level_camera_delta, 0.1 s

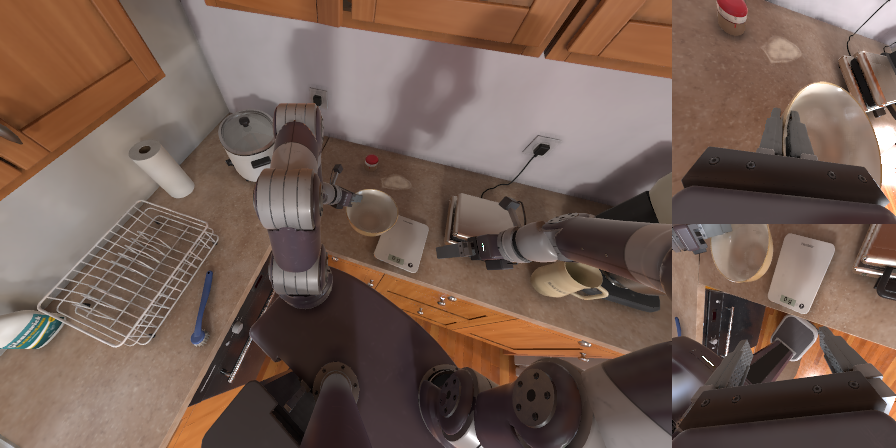R 306 524 212, -31 91 26, 95 29 13, 94. L 80 698 507, 67 64 37, 67 -32 -67, 12. Camera 820, 0 87 49, 100 0 0

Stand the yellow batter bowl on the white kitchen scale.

R500500499500500500500 L553498483499508498488
